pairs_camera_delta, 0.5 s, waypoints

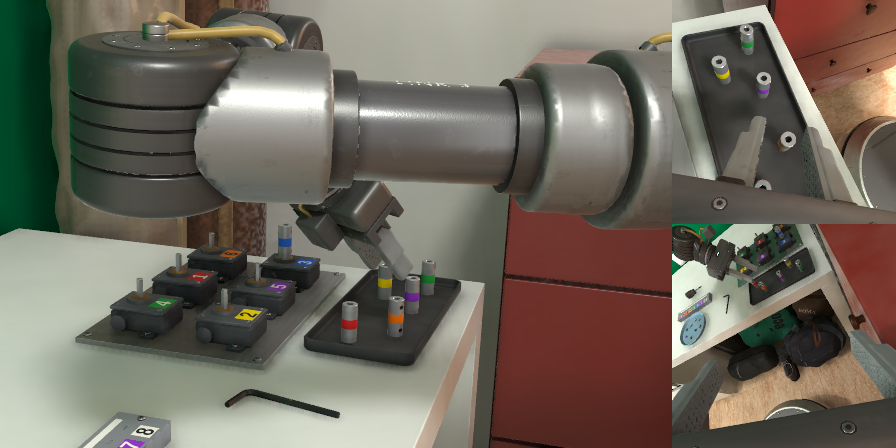R 512 -159 955, -83 52 20, 29 11 95, 110. L 51 37 976, 49 62 62, 65 22 -73, 32. Camera 1098, 3 -96 -26

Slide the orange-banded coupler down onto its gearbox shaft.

R: position x=+0 y=-1 z=+0 | L: position x=+6 y=+12 z=-4 rotation rx=-0.1 ry=+0.5 rz=-0.4
